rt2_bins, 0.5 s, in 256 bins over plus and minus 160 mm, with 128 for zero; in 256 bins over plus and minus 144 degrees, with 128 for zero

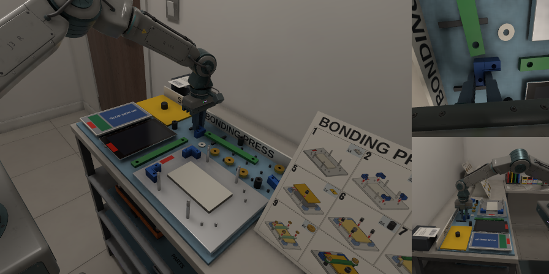R 694 42 853, 1 0 -100, -100 4 -1, 15. Base. Camera 162 -456 1323, 62 53 -58, 69 -72 7

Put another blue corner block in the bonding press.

0 110 86 176 128 128 128 255 128 128 128
